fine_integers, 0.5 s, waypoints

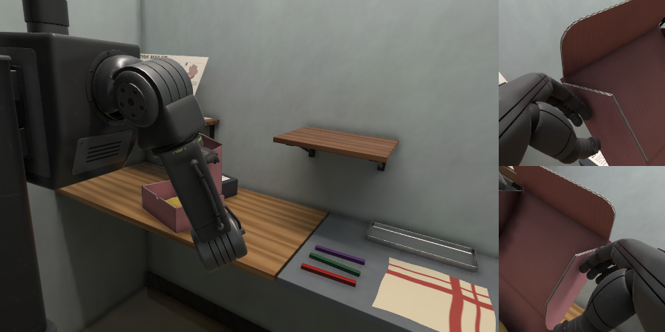R 508 -26 210, 57 23 -79, 82 -1 58, 64, tips 12 1 104, 17 77 105, 3 78 105, -10 78 102, -23 78 91. L 641 187 218, 25 -62 -75, -57 53 -63, 21, tips 13 -23 104, 17 -56 105, 4 -57 105, -10 -57 102, -23 -59 92. Base. Camera -332 -563 528, 87 39 -29, 42 -90 7
50824,-2552,20964,18824,19955,8469,6378,1248,119,10446,1697,7750,10477,332,7762,10508,-1034,7781,10219,-2334,7820,9056,64102,18748,21810,-10267,27363,-11160,2132,1272,-2251,10433,1742,-5589,10516,358,-5697,10495,-1028,-5721,10232,-2329,-5903,9193,0,0,0

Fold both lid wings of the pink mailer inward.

50982,-2350,20999,18747,20066,8483,6412,1255,127,10449,1896,7781,10521,339,7710,10501,-1030,7800,10217,-2356,7942,8987,64097,18692,21811,-10254,27372,-11155,2226,1283,-2231,10436,1817,-5757,10587,360,-5715,10501,-1096,-5689,10232,-2335,-5936,9191,5,13,-1
